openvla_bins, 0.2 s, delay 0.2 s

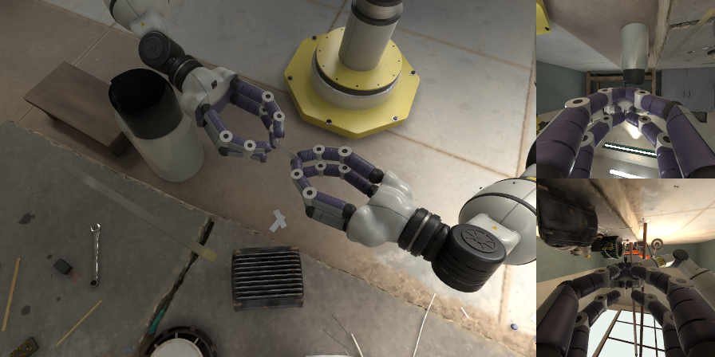R -2 -84 701, 75 65 -10, 64 -70 32, 21, tips 29 -24 235, 29 23 235, -29 24 235, -29 -24 234. L 82 -19 673, -74 -45 50, -64 69 -32, 0, tips 29 10 234, 29 -11 234, -29 -12 235, -29 12 235. Camera 1072, 1 -41 -91

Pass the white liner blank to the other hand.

105 105 130 128 128 129 27 128 128 128 128 128 128 128 128 128 128 128 128 142 148 133 124 130 108 0 128 128 128 128 128 128 128 128 128 128 128 128
